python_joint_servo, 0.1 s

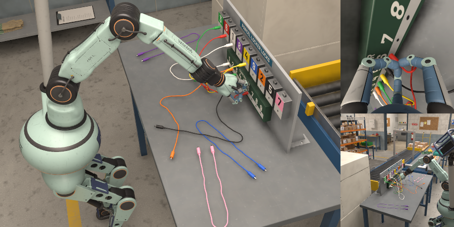R joints 16 31 96 85 16 91, 653 -133 917, 69 5 -72, -72 11 -68, 1, tips 0 -4 129, 9 6 133, -9 7 133. Torso joints 218. Base. Camera 71 -1322 2088, 16 70 -70, 96 -28 -6
arm.servo_j([0.282, 0.543, 1.667, 1.486, 0.280, 1.596])
arm.gripper.move(0.001)
arm.move_thumb(0.000, -0.004, 0.129)
arm.move_index(0.009, 0.006, 0.133)
arm.move_middle(-0.009, 0.007, 0.133)
torso.move(0.218)
base.move(0.000, 0.000, 0.000)

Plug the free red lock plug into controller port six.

arm.servo_j([0.282, 0.545, 1.666, 1.480, 0.281, 1.603])
arm.gripper.move(0.000)
arm.move_thumb(0.000, -0.003, 0.127)
arm.move_index(-0.005, -0.002, 0.123)
arm.move_middle(0.004, -0.002, 0.124)
